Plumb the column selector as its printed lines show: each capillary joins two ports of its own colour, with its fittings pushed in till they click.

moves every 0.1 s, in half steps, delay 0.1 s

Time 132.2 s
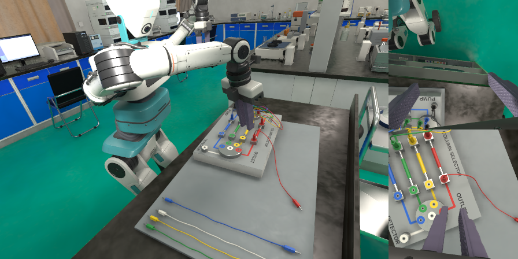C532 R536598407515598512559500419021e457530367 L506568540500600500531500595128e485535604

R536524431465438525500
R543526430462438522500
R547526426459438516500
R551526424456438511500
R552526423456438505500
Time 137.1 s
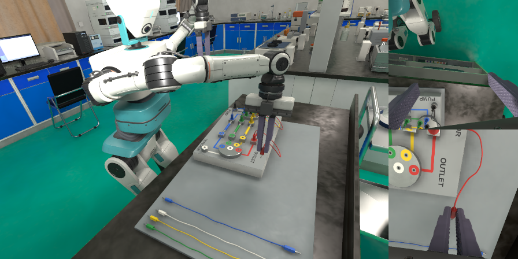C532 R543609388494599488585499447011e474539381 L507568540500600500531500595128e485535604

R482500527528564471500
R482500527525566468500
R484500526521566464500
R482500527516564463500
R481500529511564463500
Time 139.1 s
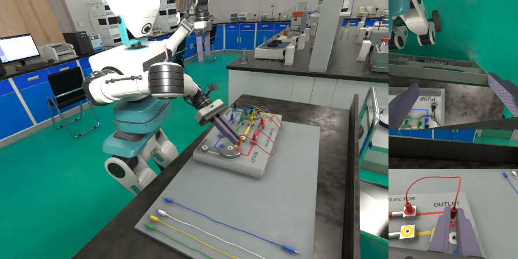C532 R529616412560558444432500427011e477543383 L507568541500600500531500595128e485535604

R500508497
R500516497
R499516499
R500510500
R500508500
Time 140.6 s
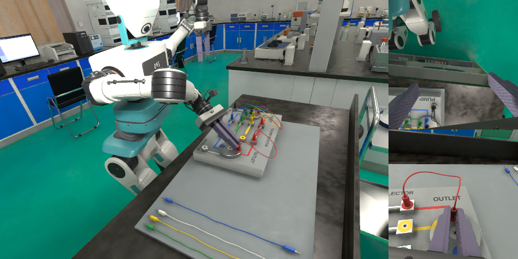C532 R529621411560557444431500427011e478548384 L506568541500600500531500595128e485535604

R497512497503500506500
R499502499501500501510
R499500499
hold
hold
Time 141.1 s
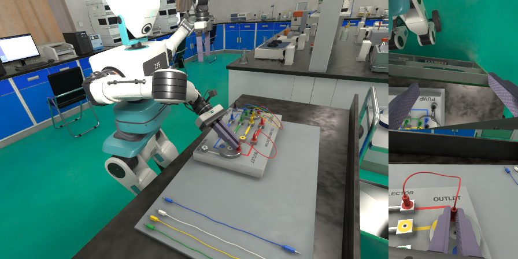C532 R529621411560557444432500427011e478548383 L507568540500600500531500595128e485535604

hold
hold
hold
hold
R488480513
R472456523e502468516
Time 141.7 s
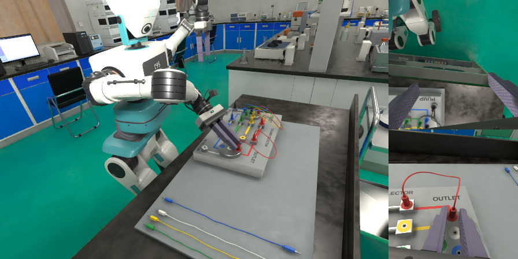C532 R529621411559558444431500427021e478548383 L507568540500600500531500595128e485535604

R464430520501500501500e490430516
R461414506504498507500e465402496
R450418483516496518500e421404446
R438434457527494532500e379438398
R430468438535492542500
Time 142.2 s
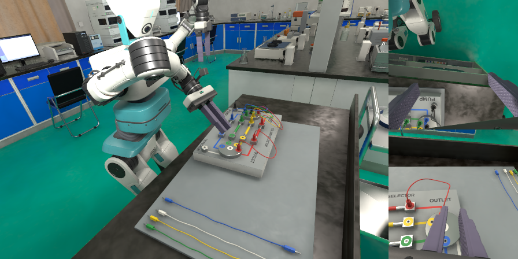C532 R517601412555568451433500426021e469529380 L507568541500600500531500595128e485535604

R427500429540490547500
R427518426541490550500
R427526426541490550500
R427530426539490552500
R425530425536490552500
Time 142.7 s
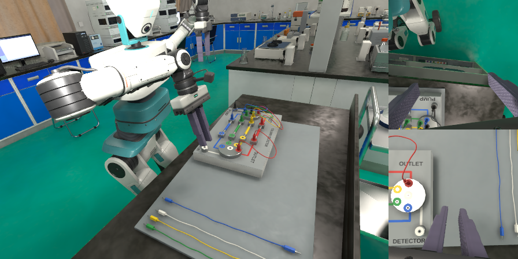C532 R497603393520597486440501420021e432537352 L506568540500600500531500595128e485535604

R425530425535488553500
R427530426534488555500
R427530426532488556500e510516498
R427530426531488555500e524514501
R429528426523490545500e521514501
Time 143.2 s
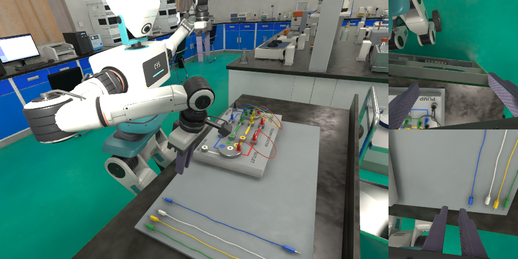C532 R475612370465591522450501414021e424547348 L507568540500600500531500595128e485535604

R432528429515492534500
R442522442507496518500
R457518456503498508500
R474510475
hold
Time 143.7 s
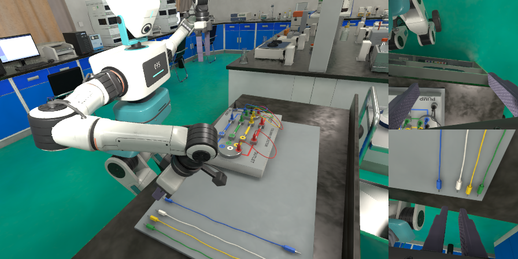C532 R462617357450582529452501412021e422551347 L506568540500600500531500595128e485535604

hold
hold
hold
hold
R501532499
R501564499
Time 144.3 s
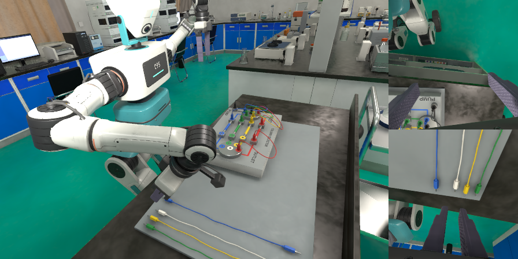C532 R461617357450582528453500412021e422551347 L507568540500600500531500595128e485535604

R501572499
R501564499
R501550501499500499500
R501538501
R501526499
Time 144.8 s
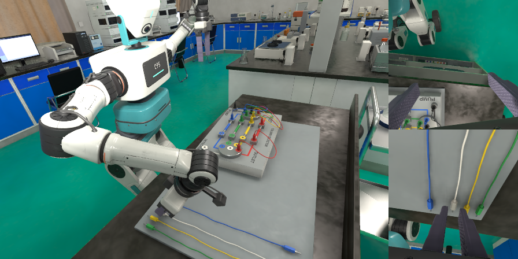C532 R462633357449582527453500412021e425556347 L507568540500600500531500595128e485535604

R500518497
R500508500
hold
hold
R500504500500500500479
hold
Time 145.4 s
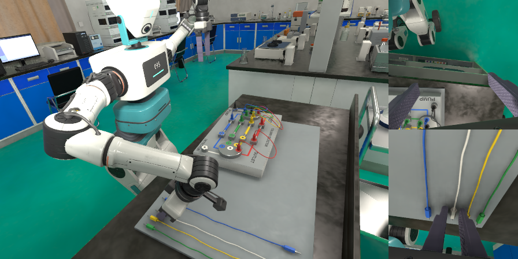C532 R462637356450582527453500412021e426557347 L506568541500600500531500595128e485535604

hold
hold
hold
hold
R512482517
R528460535499502499500e511482503
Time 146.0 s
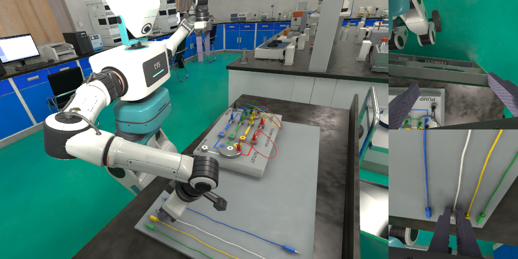C532 R462637357450582527452500412011e426557347 L506568541500600500531500595128e485535604

R548444554493504487500e506470503
R564440570487508476500
R569442575478516462500
R572446575469520451500
R575452575464522446500
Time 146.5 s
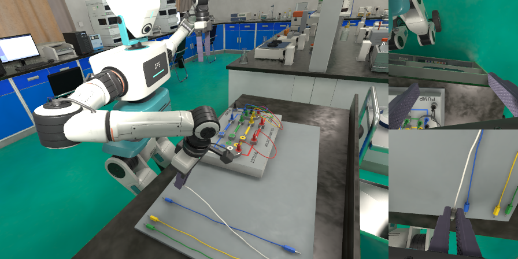C532 R478622374471594518445499416011e425550348 L507568540500600500531500595128e485535604

R576454576462522447500
R575456578459522450500
R574456576458522451500e578440531
R575456575457522453500
R575456575454522456500
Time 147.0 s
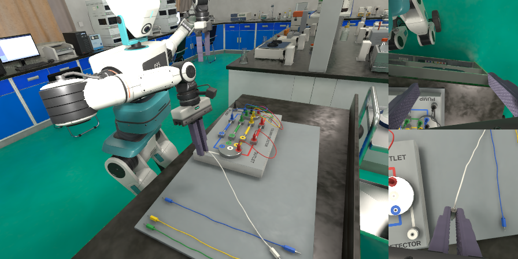C532 R498609394519596480429499429011e432540351 L506568540500600500531500595128e485535604

R573460574454522458500e656444615
R571464571454520461500
R568484565457518467500e629472660
R565510560461516471500e602478674
R545538537473510479500e568502632
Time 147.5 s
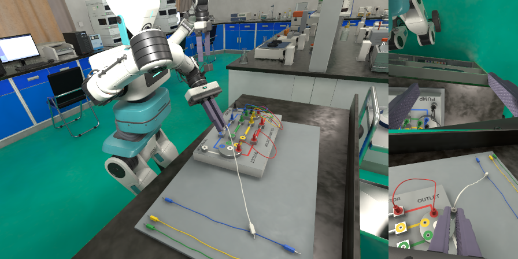C532 R519603415541564435416499446011e475525394 L507568540500600500531500595128e485535604

R520558511487504490500e539530563
R506562494497500497500e523536519
R503550491
R501528496
R500510500
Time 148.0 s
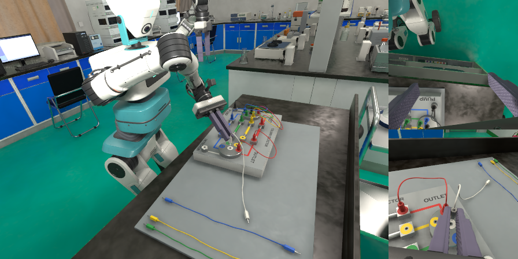C532 R522615415543557430415500447011e482531403 L507568540500600500531500595128e485535604

hold
hold
R500508500
R499514499
R497514500
R499510501
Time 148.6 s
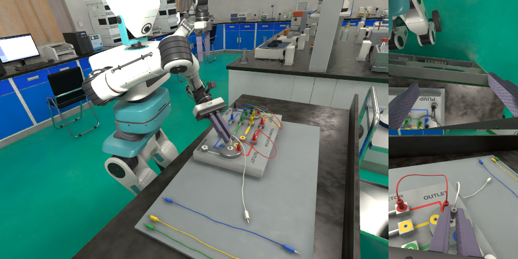C532 R522617415543557430415500447011e483533403 L507568540500600500531500595128e485535604

R500508500
R500510500501500501500
R499512499
R499518499
R499522499503500503500
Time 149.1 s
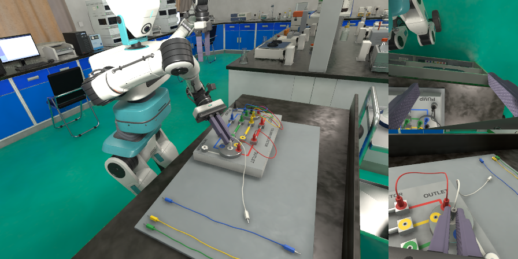C532 R522619416543557430415500447011e483534404 L506568541500600500531500595128e485535604

R497522500
R497528500506500506500
R496530499507500507500
R496524499507500507500
hold
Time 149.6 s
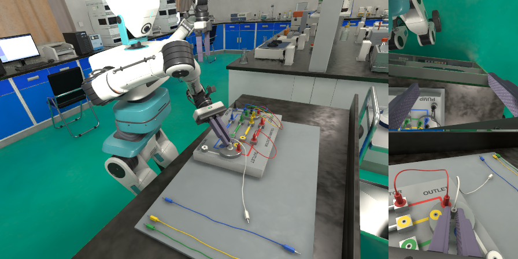C532 R522621416543557430415501447011e484536404 L506568541500600500531500595128e485535604

hold
R497512500503500506500
R499502499501500501510
R499500499
R500500500501500501500
